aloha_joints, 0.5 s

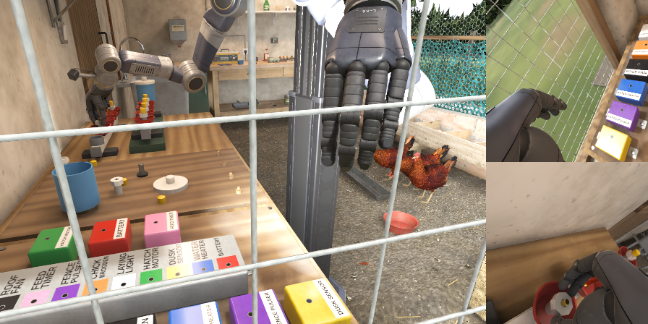R joints 49 37 -58 83 -5 -94 75, 518 -390 953, 0 0 -100, 34 -94 0, 32, tips 14 23 124, 24 70 125, 6 70 125, -10 41 58, -22 41 52. L joints 100 45 -48 109 38 -97 9, 321 552 1110, 0 0 -100, -77 -64 0, 96, tips 15 12 123, 21 -106 124, 4 -106 125, -13 -107 122, -28 -104 102. Torso joints 704. Base. Camera 578 802 1221, -43 -82 -38, -88 47 -2
[1.752, 0.788, -0.839, 1.909, 0.668, -1.685, 0.166, 1.00, 0.015, 0.012, 0.123, 0.021, -0.106, 0.124, 0.004, -0.106, 0.125, -0.013, -0.107, 0.122, -0.028, -0.104, 0.102, 0.858, 0.651, -1.014, 1.441, -0.080, -1.641, 1.307, 0.33, 0.014, 0.023, 0.124, 0.024, 0.070, 0.125, 0.006, 0.070, 0.125, -0.010, 0.041, 0.058, -0.022, 0.041, 0.052, 0.704, 0.000, 0.000, 0.000]

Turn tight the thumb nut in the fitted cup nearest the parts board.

[1.748, 0.790, -0.840, 1.908, 0.666, -1.685, 0.169, 1.00, 0.015, 0.012, 0.123, 0.021, -0.106, 0.124, 0.004, -0.106, 0.125, -0.013, -0.107, 0.122, -0.028, -0.104, 0.102, 1.298, 0.695, -1.213, 1.518, 0.626, -1.116, 0.041, 0.38, 0.015, 0.021, 0.124, 0.024, 0.072, 0.125, 0.006, 0.072, 0.125, -0.010, 0.040, 0.065, -0.021, 0.040, 0.058, 0.704, 0.000, 0.000, 0.000]
